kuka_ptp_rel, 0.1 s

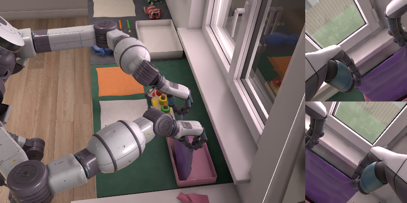R joints 139 56 -98 91 75 -49 31, 923 -310 222, 20 5 -98, 96 21 20, 0, tips 22 51 152, 29 70 154, 6 69 153. L joints 127 15 -80 86 45 -83 70, 902 -123 223, 20 0 -98, -98 0 -20, 0, tips 22 -50 152, 30 -70 154, 6 -67 154. Torso joints 285. Base. Camera 675 -1175 1287, 7 72 -69, 100 -6 4

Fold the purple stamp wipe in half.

R: PTP_REL {A1 0.03, A2 0.02, A3 -0.17, A4 -0.03, A5 0.05, A6 0.16, A7 -0.02}
L: PTP_REL {A1 -0.06, A2 -0.03, A3 -0.06, A4 0.00, A5 -0.06, A6 0.02, A7 0.06}
L: GRIP(0.1)
